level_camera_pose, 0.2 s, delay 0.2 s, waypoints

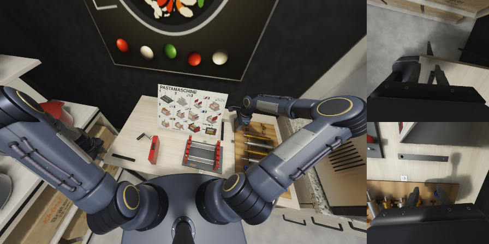R 354 669 442, 0 100 0, 8 0 100, 46. L -470 700 249, 0 100 0, 10 0 100, 36. Base. Head -3 55. Camera 1595, 0 82 57, 100 0 0
R589667360500600500508500600046 L382675312500600500510500600036 B500500500 E500500

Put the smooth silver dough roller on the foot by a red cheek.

R588667360500600500509500600046 B482484479
